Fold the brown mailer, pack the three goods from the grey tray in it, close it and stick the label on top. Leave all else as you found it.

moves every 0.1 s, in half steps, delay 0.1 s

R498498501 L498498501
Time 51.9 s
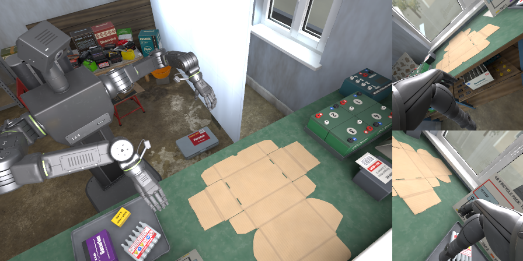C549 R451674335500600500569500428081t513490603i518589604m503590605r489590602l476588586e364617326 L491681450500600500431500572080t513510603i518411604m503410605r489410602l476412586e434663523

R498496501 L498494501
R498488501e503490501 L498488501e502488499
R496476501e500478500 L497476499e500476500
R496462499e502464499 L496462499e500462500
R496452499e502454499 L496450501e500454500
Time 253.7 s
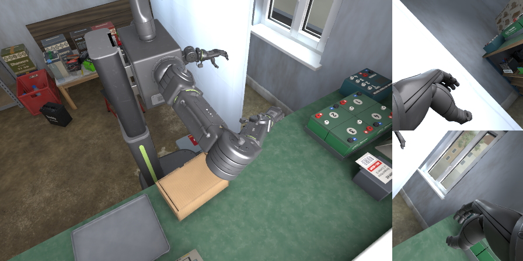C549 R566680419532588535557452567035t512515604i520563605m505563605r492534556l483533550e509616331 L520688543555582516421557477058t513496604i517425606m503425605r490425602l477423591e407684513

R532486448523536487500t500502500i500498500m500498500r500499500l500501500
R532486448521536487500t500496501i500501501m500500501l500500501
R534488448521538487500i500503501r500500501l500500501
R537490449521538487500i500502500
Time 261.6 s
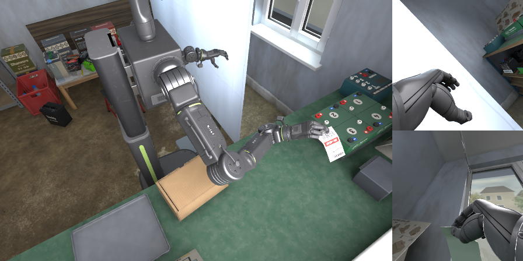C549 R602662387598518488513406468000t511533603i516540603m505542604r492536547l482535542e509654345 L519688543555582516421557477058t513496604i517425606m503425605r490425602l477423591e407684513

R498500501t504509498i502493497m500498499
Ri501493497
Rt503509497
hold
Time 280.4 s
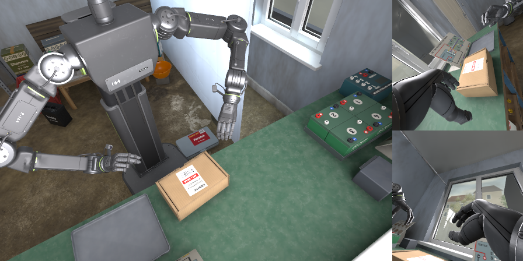C549 R431668365597523499522409465016t512525604i520553605m505554606r492534555l482533550e334630354 L510669396495598483531518593058t513496604i518425605m503425605r490425602l477423591e528618497

Rt500497500i500503500m500503500 Lt500502500i500498500m500498500r500498500l500498499
Rt500491500i500509500m500509500 Lt500508500i500492500m500492500r500492500l500493497
Rt500486500i500514500m500514500 Lt500513499i500490500m500487500r500487500l500490495
Rt500483500i500516500m500516500 Lt500512499i500492500m500488500r500490500l500491496
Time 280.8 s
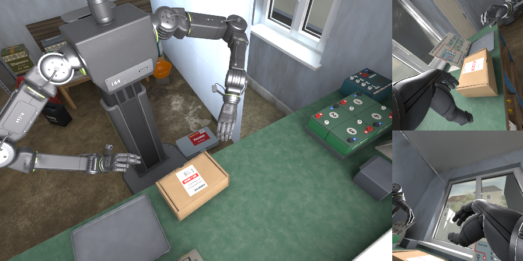C549 R431668365597523500522409465027t512520604i520559605m505559606r492534555l482533550e334630354 L510669396495598483531518593069t513501605i518420605m503420605r489419602l477419589e528618497

Rt500482500i500517500m500517500 Li500495500r500493500
Rt500482500i500517500m500517500 Li500496499
Rt500483499i500513500m500517500
Rm500511499
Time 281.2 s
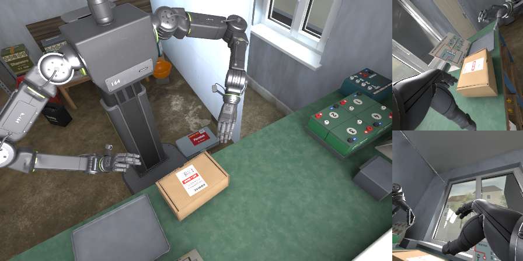C549 R431668365597523499522409465072t512497605i520582606m505581606r492534555l482533550e334630354 L510669396495598483531518593080t513510603i518413605m503411605r489410602l477412586e528618497

Ri500505499
hold
hold
hold
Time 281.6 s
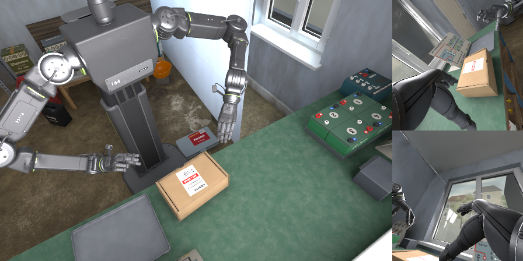C549 R431668365597523499522409465081t512490603i520588605m505589605r492534555l482533550e334630354 L510669396495598483531518593080t513511603i518414605m503411605r489410602l477412586e528618497

hold
hold
hold
hold
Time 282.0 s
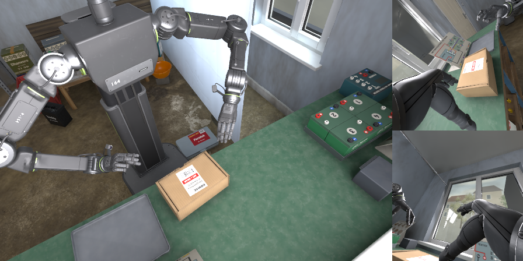C549 R431668365597523499522409465081t512490603i520589604m505589605r492534555l482533550e334630354 L510669396495598483531518593080t513511603i518414605m503411605r489410602l477412586e528618497

hold
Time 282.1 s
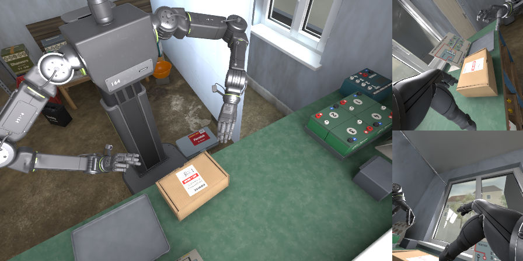C549 R431668365597523499522409465081t512490603i520589604m505589605r492534555l482533550e334630354 L510669396495598483531518593080t513511603i518414605m503411605r489410602l477412586e528618497

hold
hold
hold
hold
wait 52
done
